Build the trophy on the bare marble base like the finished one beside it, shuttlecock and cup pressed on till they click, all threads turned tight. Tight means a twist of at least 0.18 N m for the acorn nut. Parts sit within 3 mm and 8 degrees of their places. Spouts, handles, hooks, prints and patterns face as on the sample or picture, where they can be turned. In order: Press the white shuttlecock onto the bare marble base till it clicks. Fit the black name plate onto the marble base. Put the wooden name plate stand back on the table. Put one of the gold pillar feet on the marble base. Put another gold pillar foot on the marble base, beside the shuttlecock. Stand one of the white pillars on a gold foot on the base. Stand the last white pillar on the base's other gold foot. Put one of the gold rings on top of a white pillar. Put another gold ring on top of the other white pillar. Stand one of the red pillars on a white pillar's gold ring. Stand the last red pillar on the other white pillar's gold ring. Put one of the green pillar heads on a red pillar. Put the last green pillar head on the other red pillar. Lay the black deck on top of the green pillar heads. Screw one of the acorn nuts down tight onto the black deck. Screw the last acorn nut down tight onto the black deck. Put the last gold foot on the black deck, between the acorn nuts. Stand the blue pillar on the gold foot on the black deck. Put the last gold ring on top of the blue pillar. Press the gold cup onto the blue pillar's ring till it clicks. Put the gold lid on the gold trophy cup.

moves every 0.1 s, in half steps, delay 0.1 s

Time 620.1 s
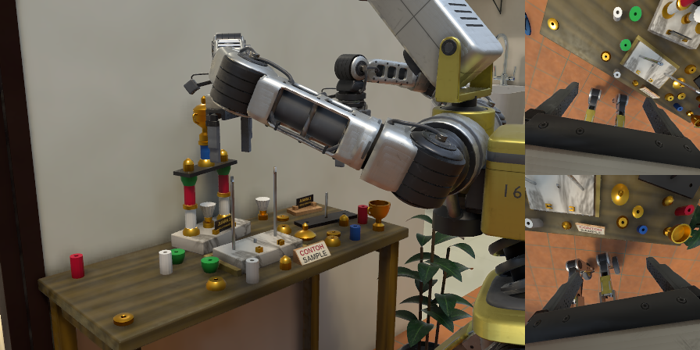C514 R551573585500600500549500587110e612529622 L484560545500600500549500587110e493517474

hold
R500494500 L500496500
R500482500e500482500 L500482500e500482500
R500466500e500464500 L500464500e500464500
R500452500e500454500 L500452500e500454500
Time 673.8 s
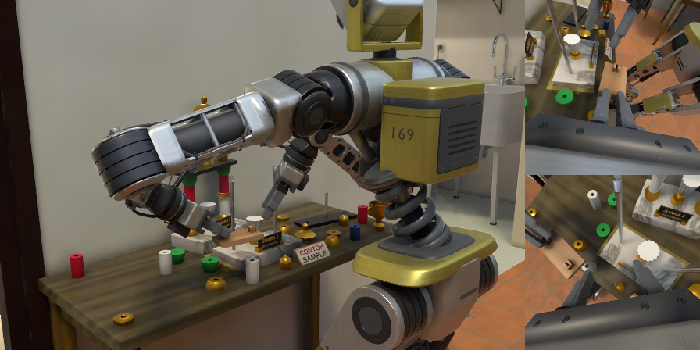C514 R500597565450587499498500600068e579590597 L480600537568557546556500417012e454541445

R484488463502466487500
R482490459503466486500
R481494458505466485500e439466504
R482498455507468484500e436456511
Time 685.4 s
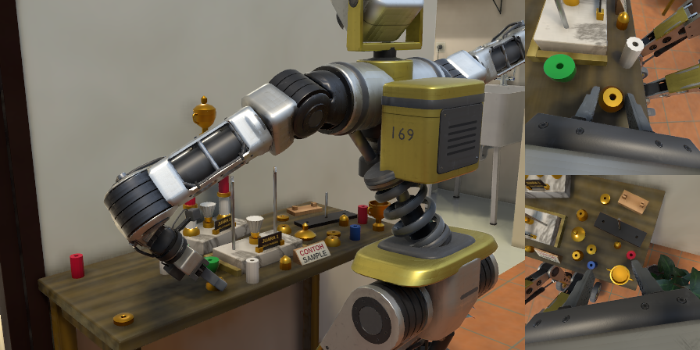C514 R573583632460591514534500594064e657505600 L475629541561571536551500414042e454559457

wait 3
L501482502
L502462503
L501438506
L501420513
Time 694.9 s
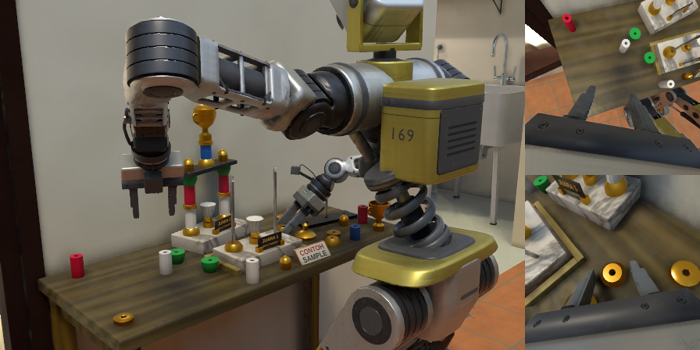C514 R512629628431571487482501598058e618570619 L447583518491591541597500523056e470505431

R501500502501500502475
hold
hold
hold
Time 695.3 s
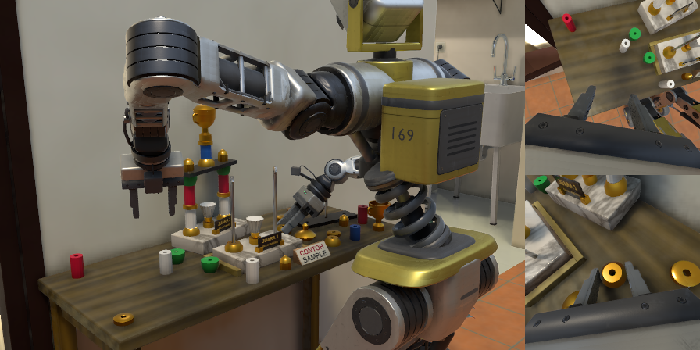C514 R512629628430570487482500598042e618570618 L447583518491591541597500523056e470505431

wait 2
R499484498
R501462497
R499438494e510470517
R497420488
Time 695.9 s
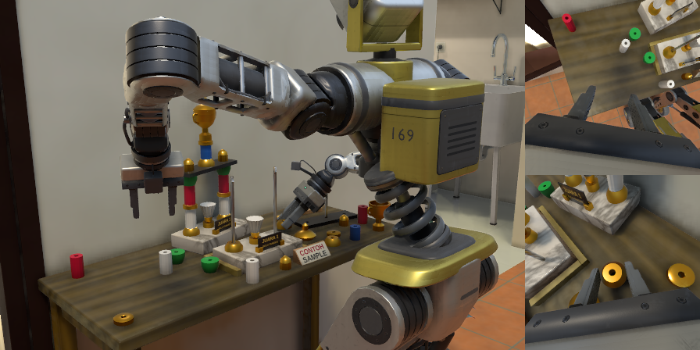C514 R512624627430570487482500598042e619569619 L447583518491591541597500523056e470505431

R498408480
R498404473
R496402467
R494402464
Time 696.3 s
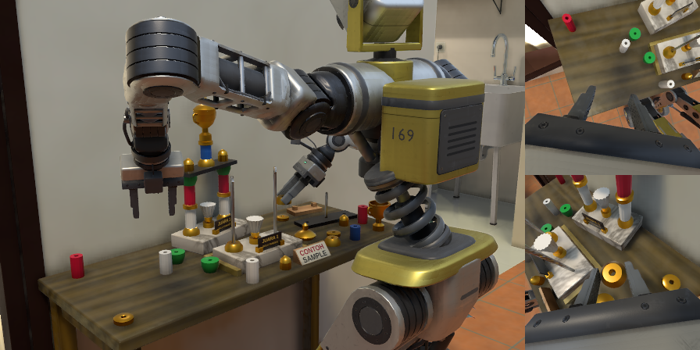C514 R512604623430570487482500598042e622561623 L447583518491591541597500523056e470505431

R493404462
R493406458
R493408453
R489414448
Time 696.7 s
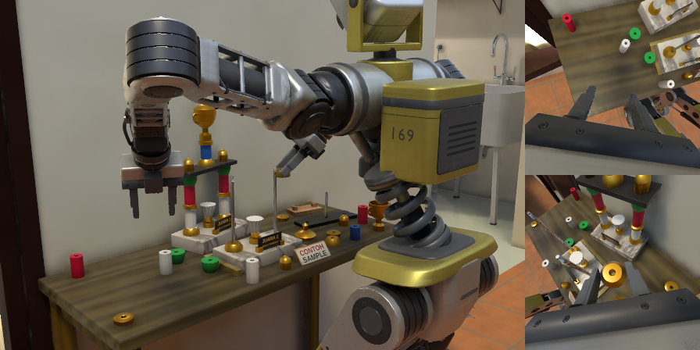C514 R511584614430570487482500598042e621556626 L447583518491591541597500523056e470505431

R488430446
R486450443
R485474444
R486496450
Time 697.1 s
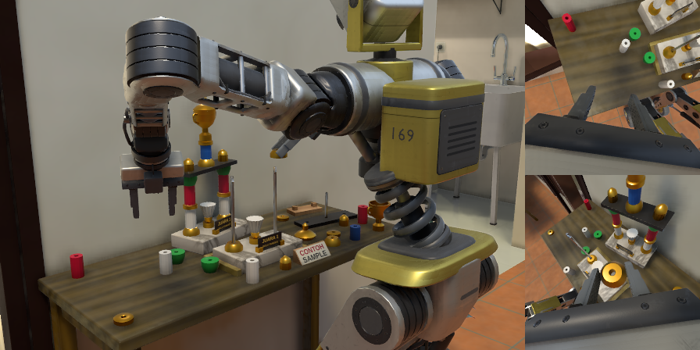C514 R508570602430570487482500598042e613555629 L447583518491591541597500523056e470505431

R488516465
R492522479
R497516490
hold
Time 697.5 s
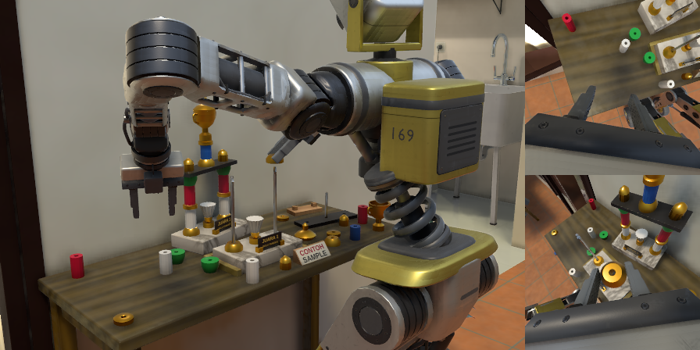C514 R506573596430570487482500598042e607558628 L447583518491591541597500523056e470505431

hold
hold
R501506502
R501512502502500499500
R502516499
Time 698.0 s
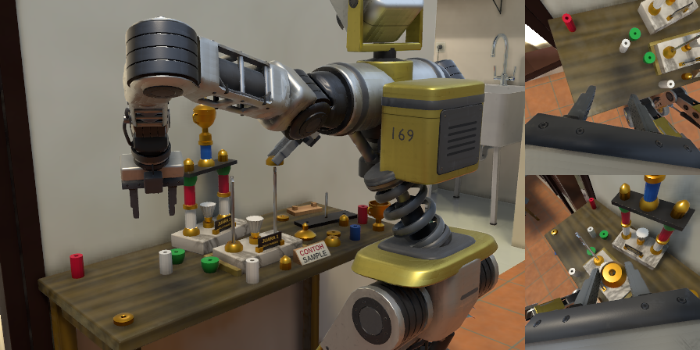C514 R506574596430570487481500598042e608558628 L447583518491591541597500523056e470505431

R502516499
R500520500
R500528500
R500544500
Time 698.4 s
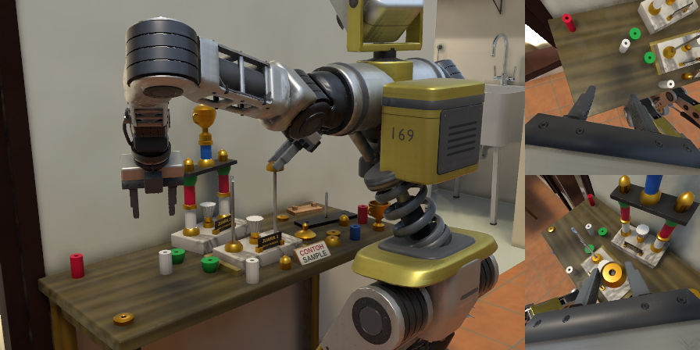C514 R506577596431571487482499598042e609560627 L447583518491591541597500523056e470505431

R500560500
R500576500
R500584500
R500588500
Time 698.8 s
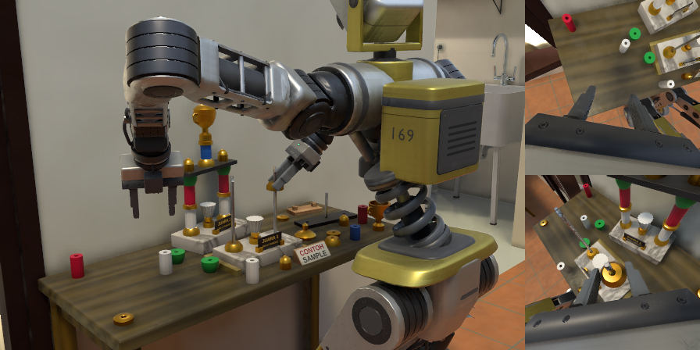C514 R506592596431571487481500598042e612564624 L447583518491591541597500523056e470505431

R500588500
R500586500
R503578501
R503560501
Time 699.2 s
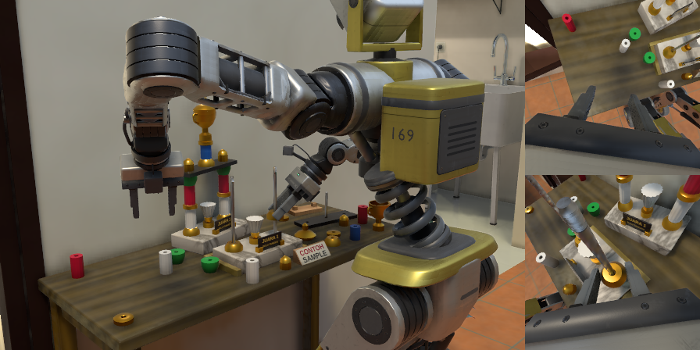C514 R506609596431571487481500598042e614570619 L447583518491591541597500523056e470505431

R500542500
R500528500499500498500
R500518500
R500512500
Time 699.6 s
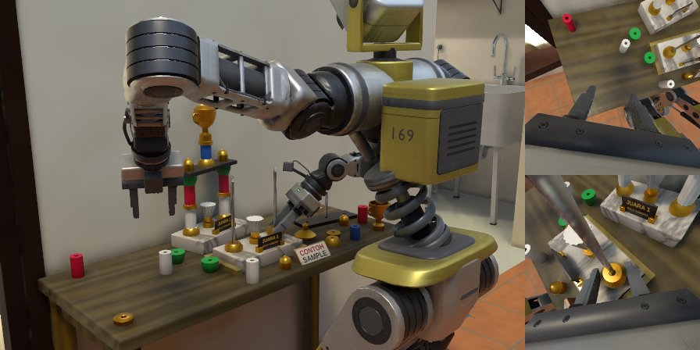C514 R506619596431571487481500598042e615573617 L447583518491591541597500523056e470505431

R501508502500500500514
R500504500
R500502500
hold
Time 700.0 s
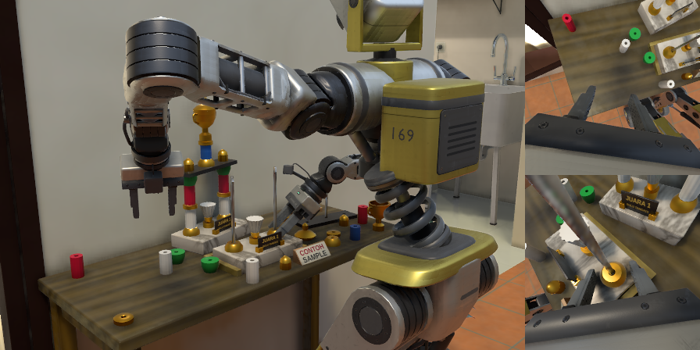C514 R506621596431571487481500598056e615574616 L447583518491591541597500523056e470505431

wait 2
R516490500
R535480495
R547470485
R550462474
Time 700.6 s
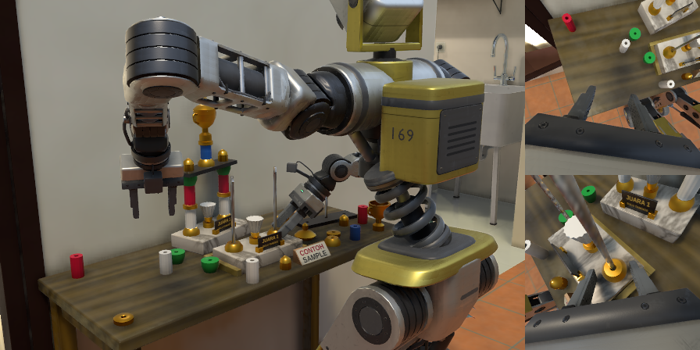C514 R508619596431571487481500598056e618572617 L447583518491591541597500523056e470505431

R539464456
R518468440
R492472421e472536482
R472476407500500500488
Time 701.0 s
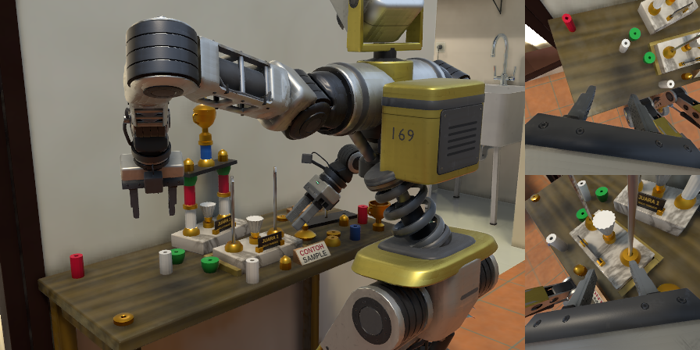C514 R517611587431571487481500598056e624571615 L447583518491591541597500523056e470505431

R454482404
R445490405
R438500409
R434510414
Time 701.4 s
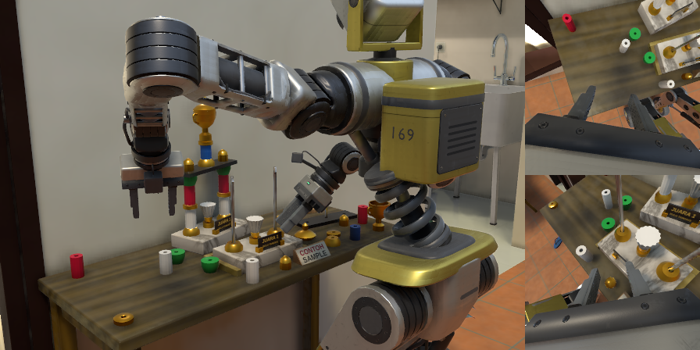C514 R508607567431571487481500598044e609584607 L447583518490591541597500523056e470505431

R434520423
R441526433
R458530453
R476528472
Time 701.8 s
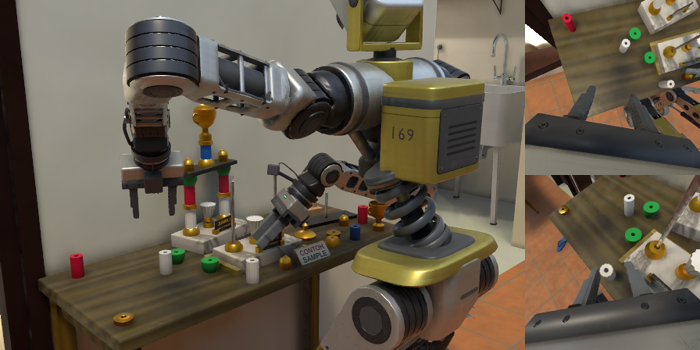C514 R494611550431571487482500598044e591593594 L447583518491591541597500523056e470505431

R489516490
hold
R500502500
hold
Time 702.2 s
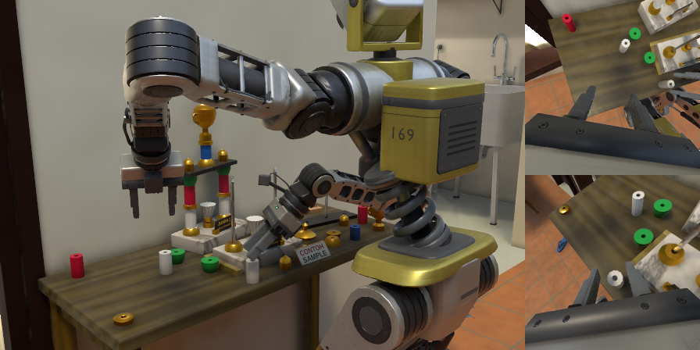C514 R491615546431571487481500598044e588595590 L447583518491591541597500523056e470505431

hold
R501508502
R501516502
R502528499e508500502
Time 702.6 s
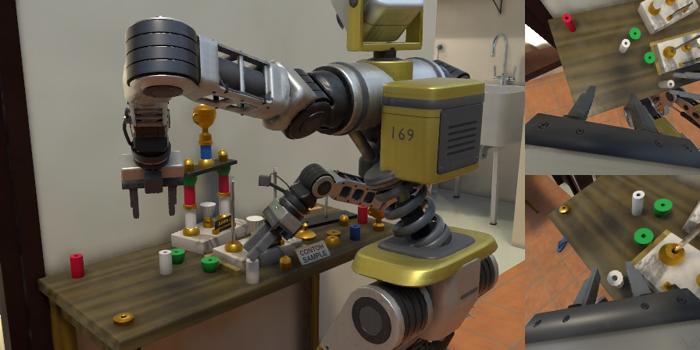C514 R491615546431571487481500598044e589595590 L447583518491591541597500523056e470505431

R502536499e510500501
R500534500
R500524500
R500516500
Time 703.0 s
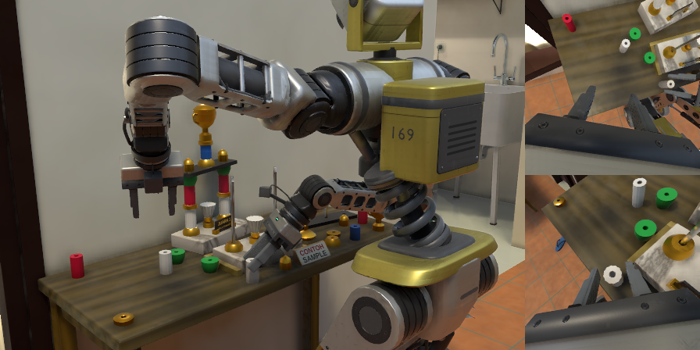C514 R491622546431571487481500598044e590595590 L447583518490591541597500523056e470505431

R500512500
hold
hold
R500498500500500500460
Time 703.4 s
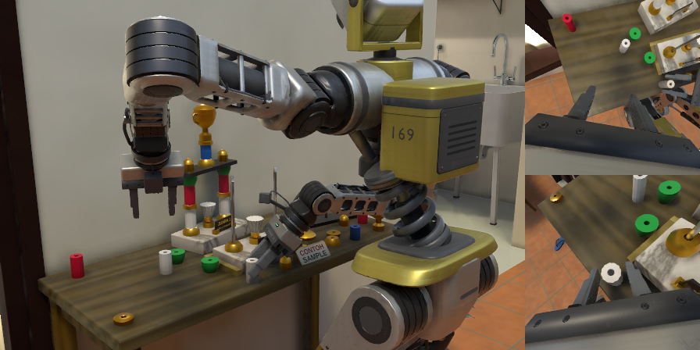C514 R491625546431571487481500598044e591595590 L447583518491591541597500523056e470505431

R500500500500500500460
R500500500500500500461
hold
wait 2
R499482503
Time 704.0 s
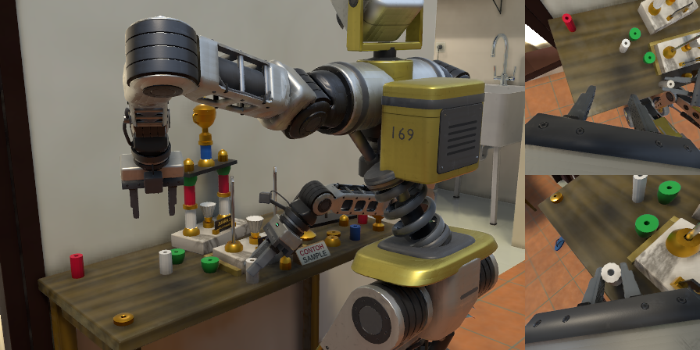C514 R491625546431571487481500598027e591595590 L447583518491591541597500523056e470505431

R500460507
R502436520
R505420535
R506414548
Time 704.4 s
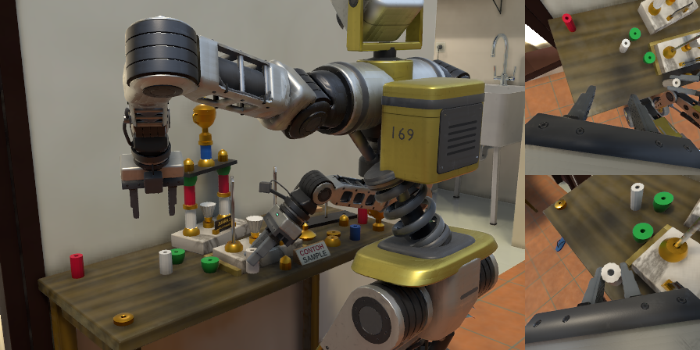C514 R491619547431571487481500598027e590594592 L447583518491591541597500523056e470505431

R506412560
R507414566e490464557
R508416568e493460558
R510418571e497458556
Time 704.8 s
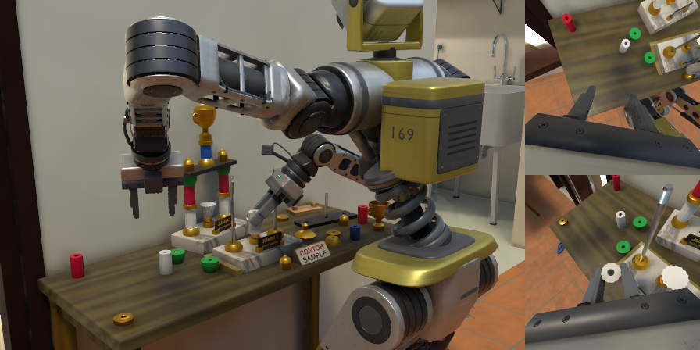C514 R493601559431571487481500598027e588588602 L447583518491591541597500523056e470505431

R511420573
R514422573
R517424574
R522430575
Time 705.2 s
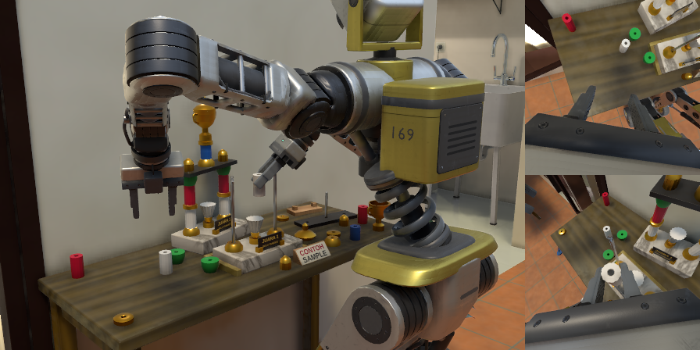C514 R495583574431571487481500598027e588579614 L447583518491591541597500523056e470505431

R528438574
R531456563
R528476551
R520498532
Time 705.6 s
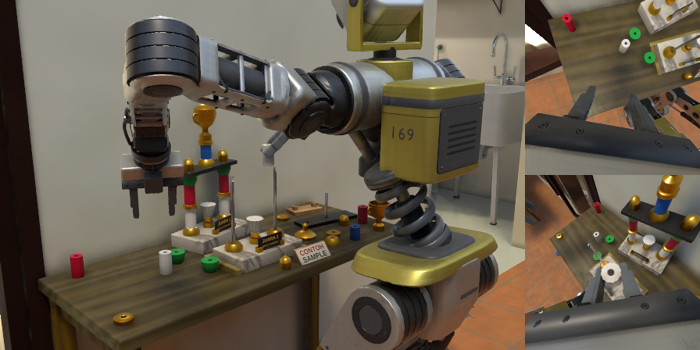C514 R502568591431571487481500598027e594570622 L447583518491591541597500523056e470505431

R511514519
hold
R501504502
hold
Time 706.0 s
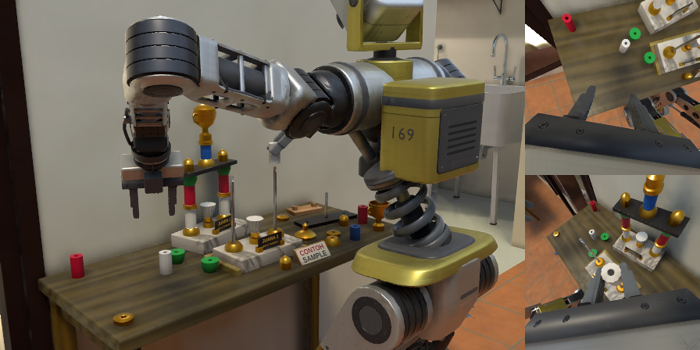C514 R505569596431571487481500598027e600569623 L447583518491591541597500523056e470505431

hold
R500508500
R502512499
R502514499
R500516500
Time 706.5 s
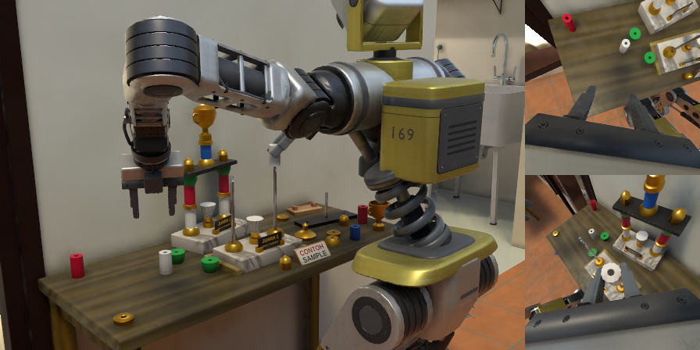C514 R505570596431571487481500598027e601570622 L447583518491591541597500523056e470505431

R500524500
R500534500
R500550500
R500568500
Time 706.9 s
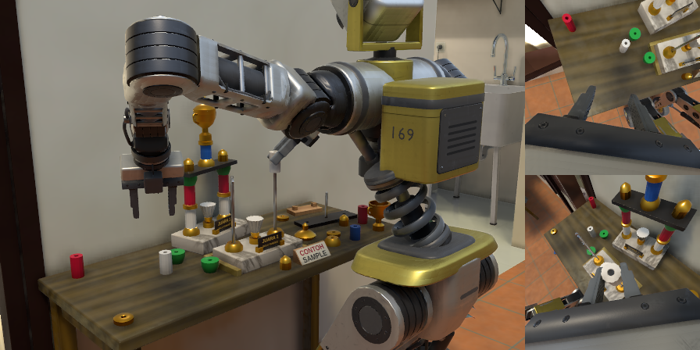C514 R505575595431571487481500598027e603571620 L447583518491591541597500523056e470505431

R500584500
R500596500
R501598502
R501590502
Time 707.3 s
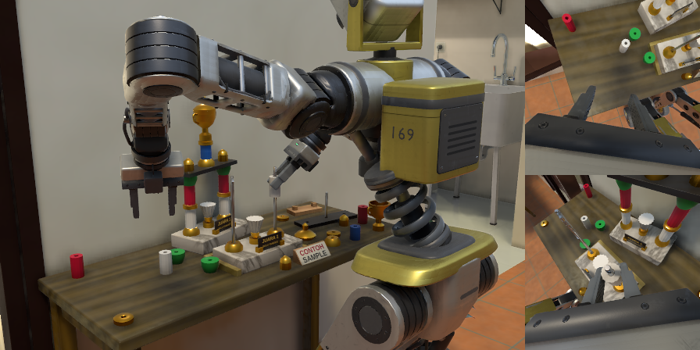C514 R505590596431571487481500598027e610577615 L447583518491591541597500523056e470505431

R502570499
R500548500
R500532500
R500522500
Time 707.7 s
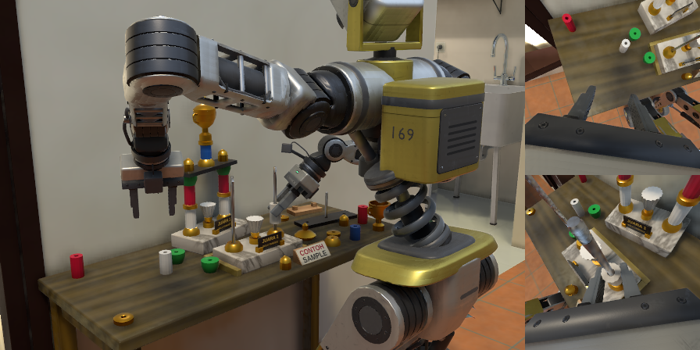C514 R505608596431571487481500598027e614580610 L447583518491591541597500523056e470505431

R500514500
R500510500500500500513
hold
hold
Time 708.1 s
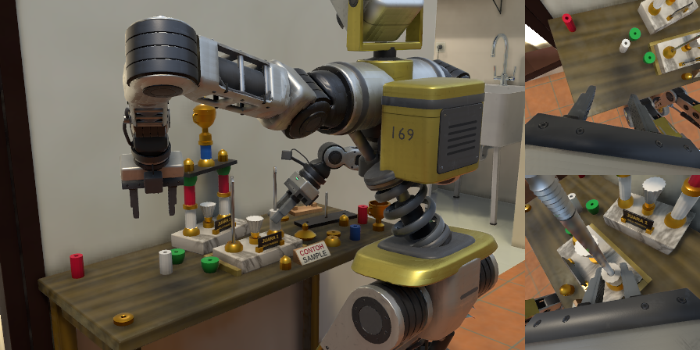C514 R505612596431571487481500598038e615581609 L447583518491591541597500523056e470505431

hold
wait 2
R507482500 L492504514501502502500
R516462504 L484512528503506501500
R530444510499502498500 L484526547507514500500
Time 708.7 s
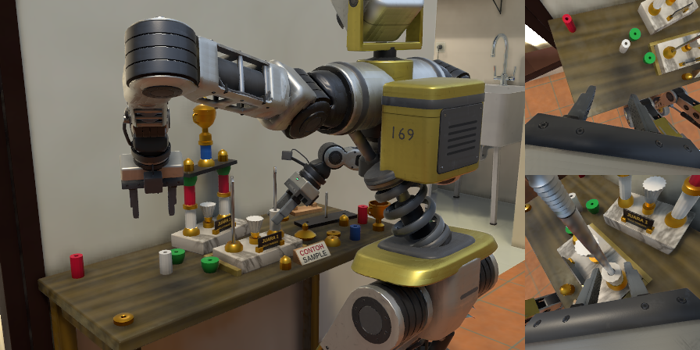C514 R506610595431571487481500598040e615580610 L446583519490590542598500522056e469506432

R543436516501504497500 L488538561513522502500
R557442529501506495500 L493548570515526502500
R567454541501510490500 L498556574518528503488
R576474557501514486500 L500558577520530502500
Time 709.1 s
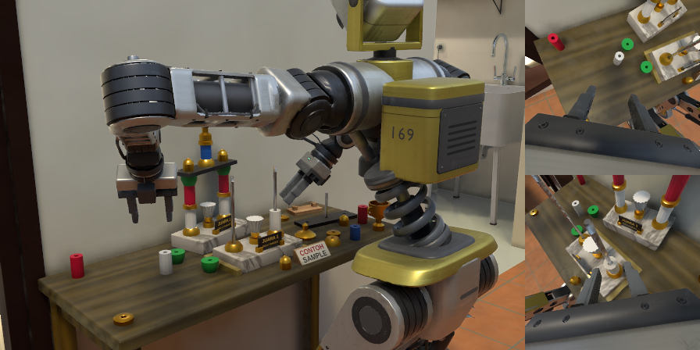C514 R513599598432572489483500599040e622573614 L444589530495587548599500510056e459520437

R584488569501516483500 L501558579519530500500
R586494576501518483500 L500554582518530499500
R587492578501520483500 L502552581518528499500
R586484576501522483500 L500548573517526497500
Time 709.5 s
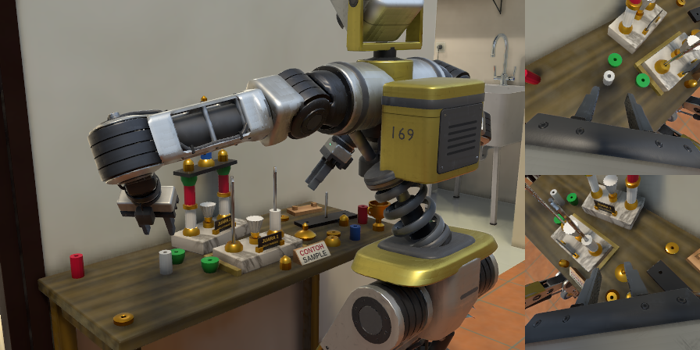C514 R530594611439579496494500600040e637556617 L444601546507580560599500488044e452539447

R589478573500526484500 L501544563515524498500
R592472563497530483500 L500538542511518498500
R596468554497532483500 L500530523506510499500
R596468535499530487500 L499516510
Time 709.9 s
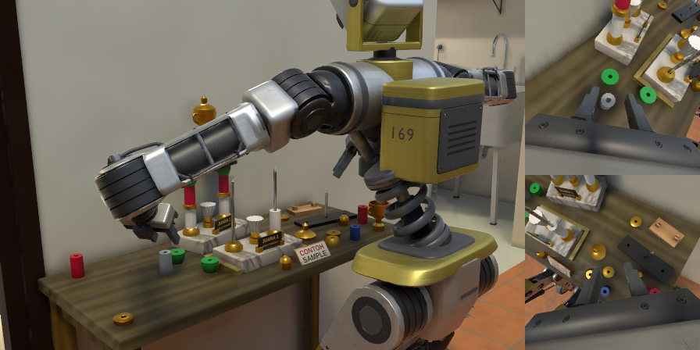C514 R549591627449586506512500599040e649528615 L444612561521572566595500470044e451554458

R592472517498524489500 L499506503
R574478502499516494500
R550486493
R525494494499502498500
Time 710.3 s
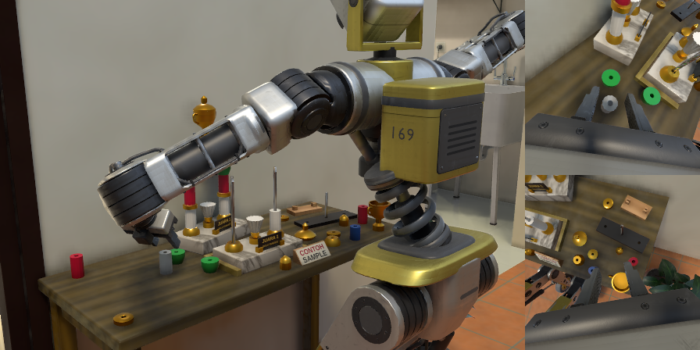C514 R568584633459590514532500595040e651497604 L444615563523571566594500467044e451556460

hold
hold
R500500500
L500500500
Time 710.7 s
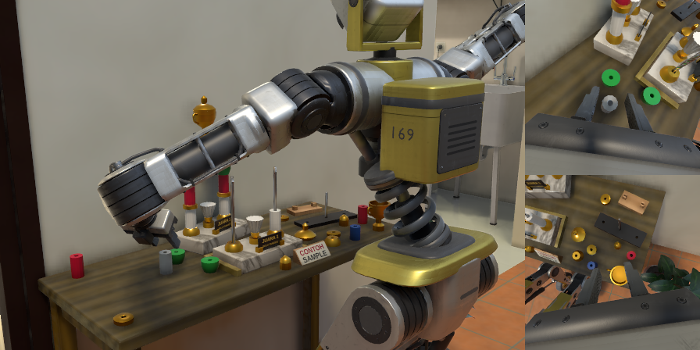C514 R573583632460591514533500594040e651494601 L444615563523571566594500467044e451556460

L500508500
L500518500
L500530500
L500536500
L500532500
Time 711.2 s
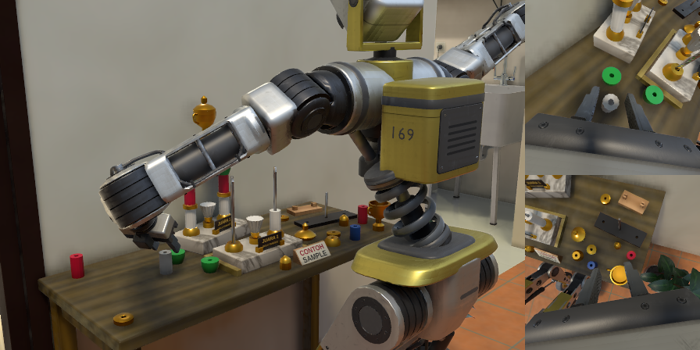C514 R573583632460591514533500594040e651494601 L444618563523571566594500467044e452558461

L500524500
L500516500
L500512500
hold
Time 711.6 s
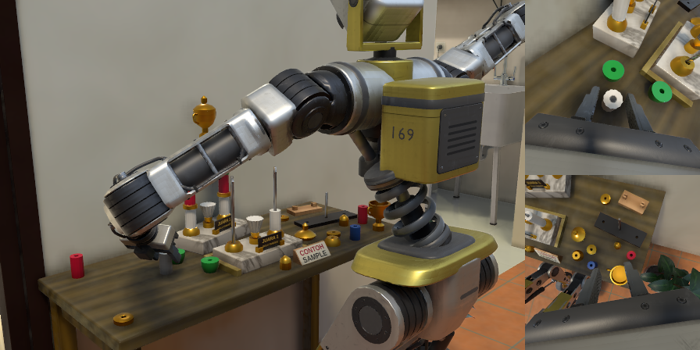C514 R573583632460591514533500594040e651494601 L444624563523571566594500467044e453561462

hold
L500500500502502499460
L500500500502502499460
L500500500500500500473
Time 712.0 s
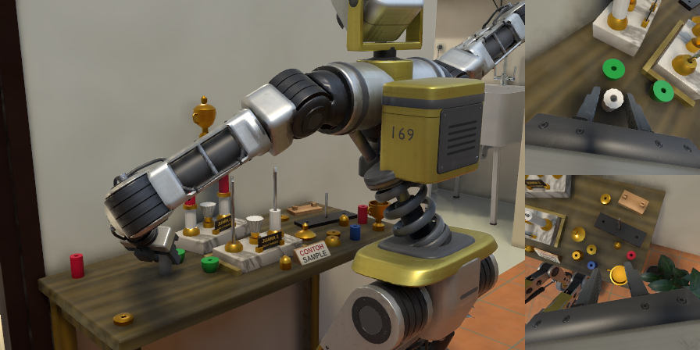C514 R573583632460591514533500594040e651494601 L444625563523571566594500467042e453561462

hold
hold
hold
L500484500
